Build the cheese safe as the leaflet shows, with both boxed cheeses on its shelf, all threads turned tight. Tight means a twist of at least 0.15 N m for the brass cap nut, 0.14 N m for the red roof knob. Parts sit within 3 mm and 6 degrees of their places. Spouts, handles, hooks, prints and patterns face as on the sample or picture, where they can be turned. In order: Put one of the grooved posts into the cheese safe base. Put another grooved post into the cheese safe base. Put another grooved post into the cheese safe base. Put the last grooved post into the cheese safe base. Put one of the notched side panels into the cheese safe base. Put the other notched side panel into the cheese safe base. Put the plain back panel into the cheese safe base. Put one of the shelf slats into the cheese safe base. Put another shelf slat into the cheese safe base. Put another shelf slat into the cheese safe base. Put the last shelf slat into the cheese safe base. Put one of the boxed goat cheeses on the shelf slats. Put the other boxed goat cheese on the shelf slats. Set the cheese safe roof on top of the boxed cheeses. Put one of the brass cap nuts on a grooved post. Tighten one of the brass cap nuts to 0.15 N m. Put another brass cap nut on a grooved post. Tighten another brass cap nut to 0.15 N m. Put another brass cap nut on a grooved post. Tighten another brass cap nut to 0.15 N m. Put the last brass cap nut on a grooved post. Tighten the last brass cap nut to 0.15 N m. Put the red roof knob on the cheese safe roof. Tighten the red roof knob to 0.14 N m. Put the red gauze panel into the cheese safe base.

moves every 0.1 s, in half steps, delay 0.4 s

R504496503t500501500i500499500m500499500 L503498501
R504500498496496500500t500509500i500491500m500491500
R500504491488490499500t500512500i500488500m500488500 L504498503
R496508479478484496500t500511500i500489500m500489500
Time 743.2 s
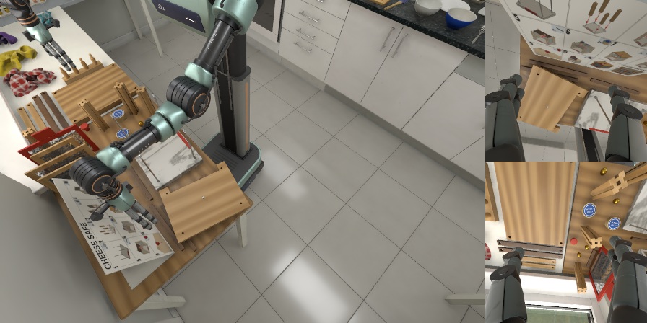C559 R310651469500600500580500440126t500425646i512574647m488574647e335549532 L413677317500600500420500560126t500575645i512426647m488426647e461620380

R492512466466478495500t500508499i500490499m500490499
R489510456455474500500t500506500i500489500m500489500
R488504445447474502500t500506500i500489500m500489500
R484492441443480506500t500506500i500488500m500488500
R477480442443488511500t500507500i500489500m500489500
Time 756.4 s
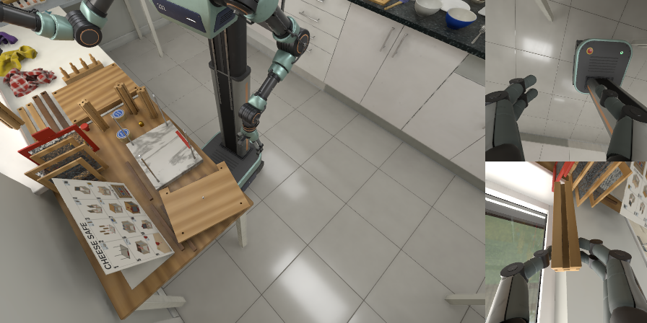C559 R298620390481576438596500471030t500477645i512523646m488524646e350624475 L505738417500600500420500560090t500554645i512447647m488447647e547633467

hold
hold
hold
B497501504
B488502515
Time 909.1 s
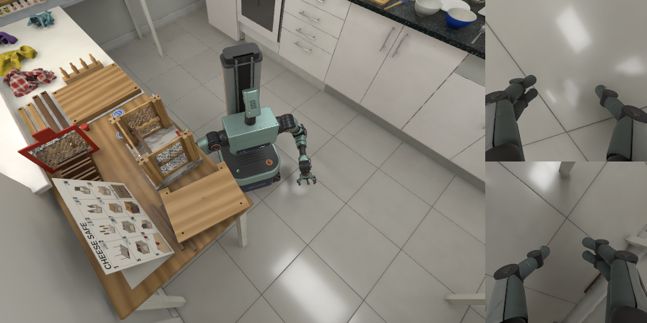C559 R439858364505597476488477403050t500466646i512532647m488533647e382817434 L613907446526596493404525493090t500554645i512447647m488447647e600857532

B527457502
B524461502
B520466502
B516473501
B512479501
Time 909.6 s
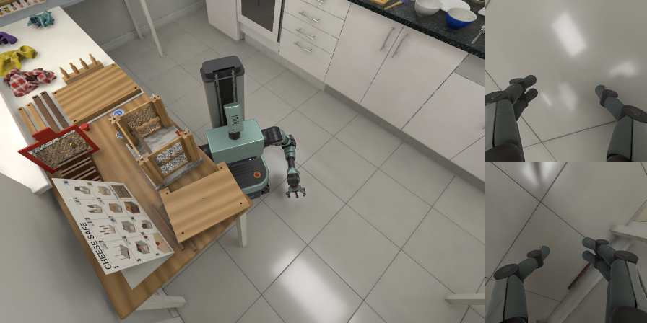C559 R418858339505597476489477403050t500466646i512532647m488533647e360817407 L591907421526596493404525492090t500554645i512447647m488447647e577857507

B509486500
B504493500
hold
hold
hold
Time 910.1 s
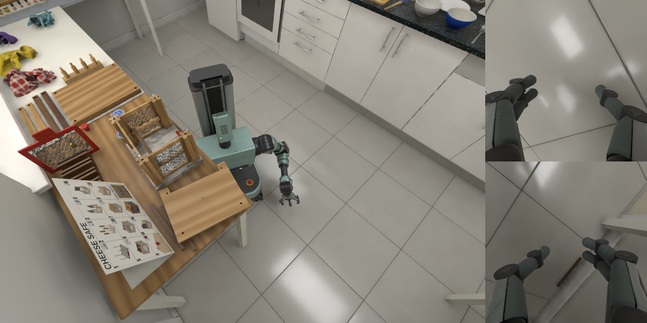C559 R406858324505597476489477403050t500466646i512532647m488533647e346817392 L579907408526596493404526491090t500554645i512447647m488447647e564857492

hold
R485508492502504499500t500496500i500504500m500504500
R469520482504510498500t500488500i500513500m500512500
R450534472505516497500t500480500i500520500m500520500
R435546464507520496500t500476500i500525500m500525500
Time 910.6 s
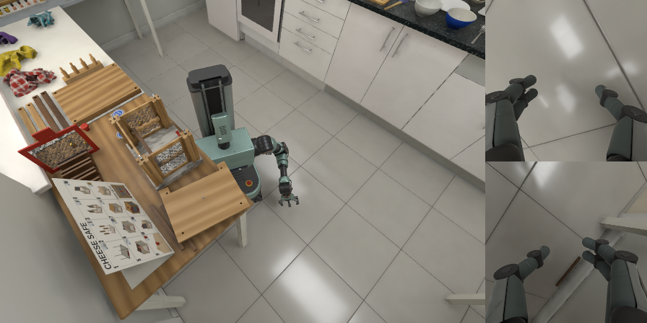C559 R405858324505597476489477403050t500466646i512532647m488533647e345817390 L578908408526596493404525491090t500554645i512447647m488447647e562857491

R420554462510524497500t500478500i500522500m500524500
R417556464510524497500i500516499
R417558473508524498500t500491499
R411560484508526498500
R414558499508526498500
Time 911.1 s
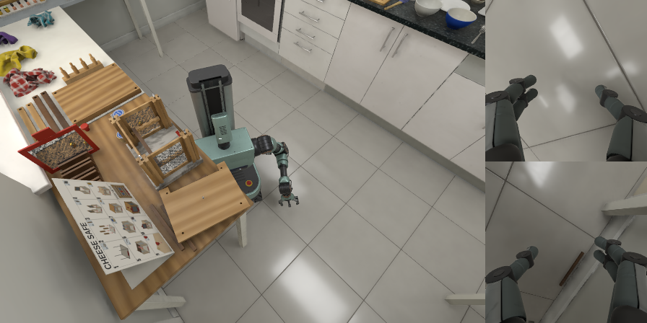C559 R392867317504598481476482405095t500443646i512555648m488556647e343811392 L578908408526596493404525491090t500554645i512447647m488447647e562857491

R411560509509526500500t500499500
R413560524507524501500
R420560536507524501500t500501500
R428562539509526500500
R434570538509526500500
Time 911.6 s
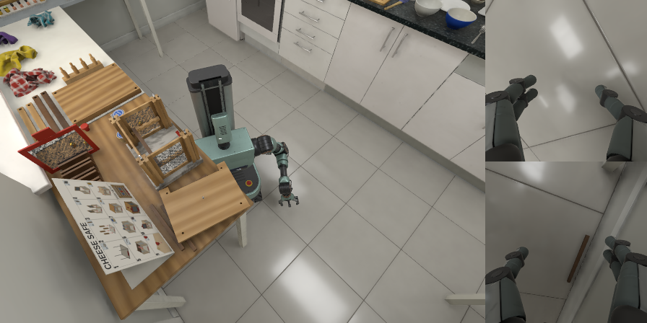C559 R369884313503599489453492412119t500431645i512567647m488567647e343814394 L578907407526596493404525491090t500554645i512447647m488447647e562857491

R446580532507524501500
R463582523508522503500
R481568512505516502500
R496544504504510503500
R500520500
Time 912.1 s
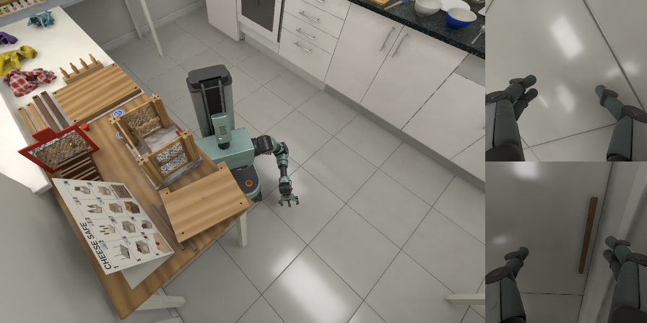C559 R348903322502600497434499425118t500432645i512567647m488567647e341812397 L578908408526596493404525491090t500554645i512447647m488447647e562857491

R502504499500502500500
hold
hold
hold
hold
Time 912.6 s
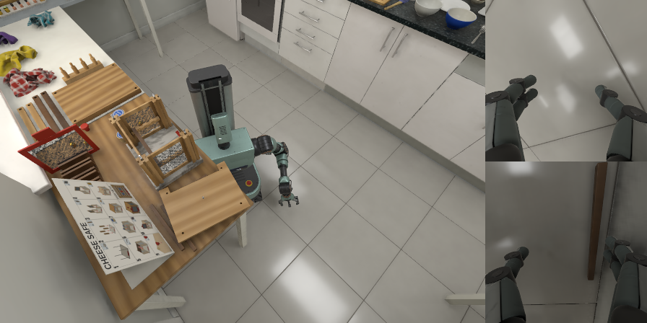C559 R344917325501600501426501433118t500432645i512567647m488567647e348831399 L578907408526596493404525491090t500554645i512447647m488447647e562857491

R499498498
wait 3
R498510496499500503500
R492524493497500504500
R492530493
R492530493499500503500
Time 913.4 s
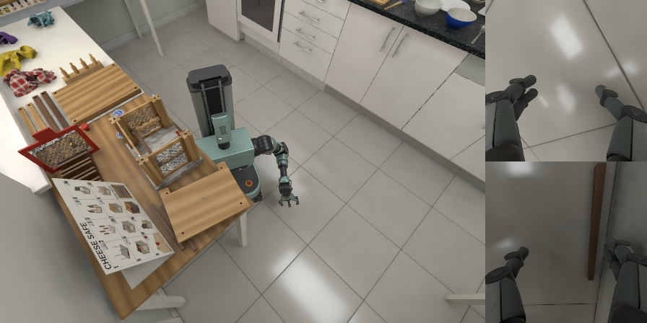C559 R344916325501600501426501433118t500432645i512567647m488567647e348831399 L578907408526596493404525491090t500554645i512447647m488447647e562857491

R496528496499500503500
R499524498
R500518500
R500514500
R500506500
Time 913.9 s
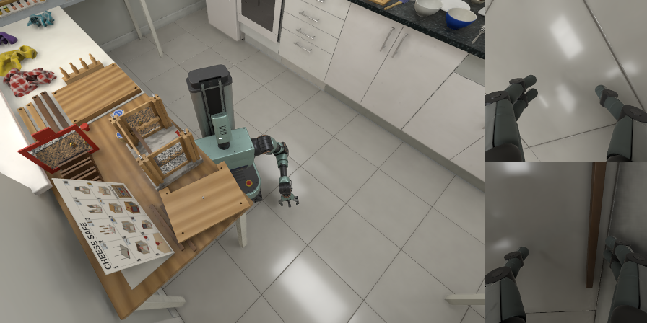C559 R343923323499600500426499433118t500432645i512567647m488567647e353837397 L578907408526596493404525491090t500554645i512447647m488447647e562857491

hold
hold
Rt500504500i500496500m500497500
Rt500512500i500488500m500489500
Ri500488500
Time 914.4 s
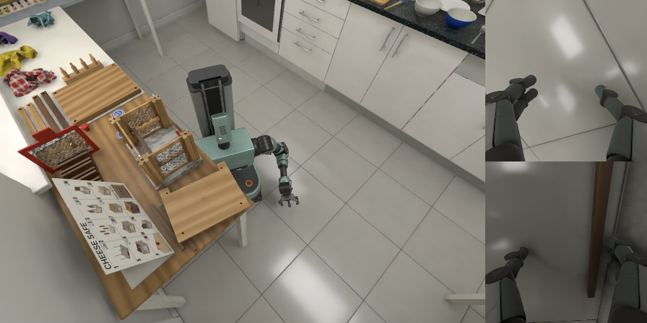C559 R343928323499600499426499433118t500432645i512567647m488567647e356841396 L578908408526596493404525491090t500554645i512447647m488447647e562857491

Rt500508500i500488500m500490499
Rt500505500i500488500m500490499
Rt500504500i500488500m500489500
Rt500506500i500488500m500488500
Rt500507500i500488500m500488500
Rt500508500i500488500m500488500
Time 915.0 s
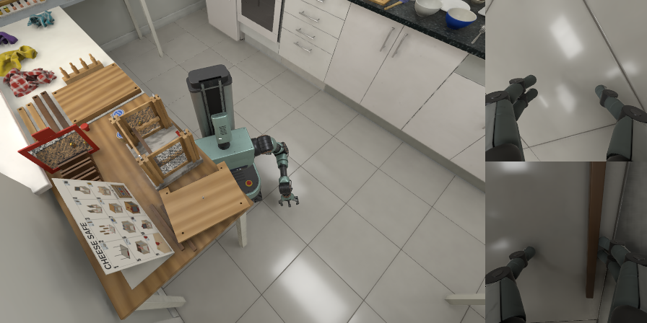C559 R343928323499600499426498433095t500444646i512555647m488556647e356841396 L578908408526596493404525491090t500554645i512447647m488447647e562857491

Rt500509500i500488500m500488500
Rt500509500i500488500m500488500
Rt500509500i500488500m500488500
Rt500512500i500488500m500488500
Rt500512500i500495500m500494500
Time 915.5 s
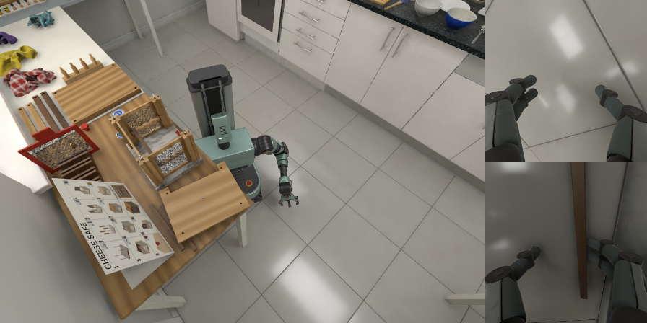C559 R343928323498600499426498433069t500452646i512537647m488539647e356841396 L578908408526596493404525491090t500554645i512447647m488447647e562857491

Rt500512500i500495500m500495500
Rt500512500m500496500
Rt500506498i500493498m500493498
Rt500503500i500499500m500498500
Rt500505499i500497499m500496499
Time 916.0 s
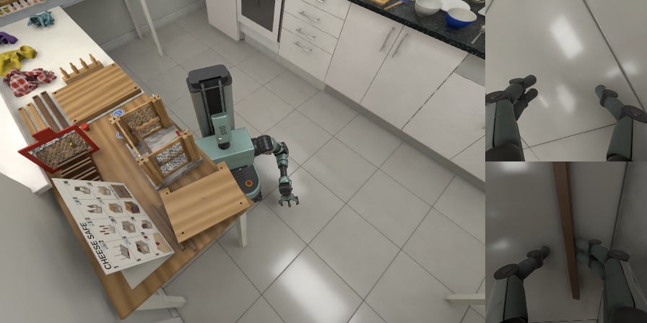C559 R343928323498600499426498433038t500468646i512522647m488523647e356841396 L578908408526596493404525491090t500554645i512447647m488447647e562857491

R501498502t500512497i500492498m500492498
R504498503t500517494i500488496m500488496
R504498503t500497501i500504501m500503501
R504498503i500507502m500506502
R504498503t500492503i500508502m500506502
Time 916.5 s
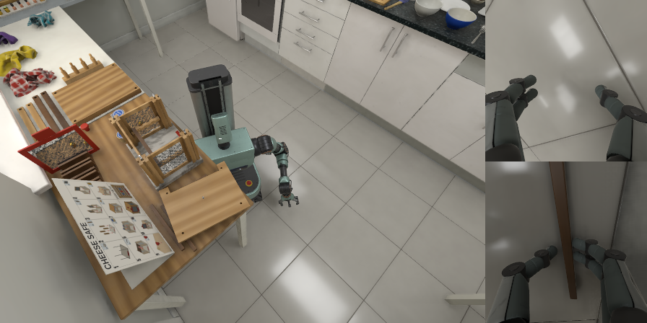C559 R343928323499600499426498433022t500479645i512517646m488518646e356841396 L578908408526596493404525491090t500554645i512447647m488447647e562857491

R504498503t500497502i500504501
Rt500499500i500501500m500501500
Rt500501500i500499500m500499500
hold
Rt500501500
